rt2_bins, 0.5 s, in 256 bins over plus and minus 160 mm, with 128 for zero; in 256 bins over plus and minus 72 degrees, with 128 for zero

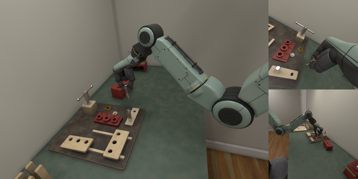R 648 -184 942, -1 0 -100, 97 -23 -1, 0, tips 20 43 148, 21 70 150, 8 52 78, -13 50 69. Base. Camera 398 342 1302, 31 -78 -54, -94 -32 -9

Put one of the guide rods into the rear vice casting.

0 186 73 137 128 128 128 255 128 128 128 128 128 128 128 129 127 128 129 127 128 128 128
